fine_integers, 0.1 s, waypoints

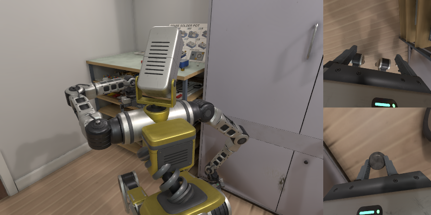R 59 -390 132, -33 -7 -94, -21 98 0, 39. L 403 -1 643, 0 0 -100, 0 -100 0, 110. Base. Camera -611 259 1156, 84 -36 -41, -41 -91 -3
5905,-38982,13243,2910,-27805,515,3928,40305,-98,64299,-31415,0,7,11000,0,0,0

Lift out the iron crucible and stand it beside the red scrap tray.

5983,-38937,13688,2864,-27844,427,2932,40312,-90,64317,-31419,1,5,11000,-15,0,1
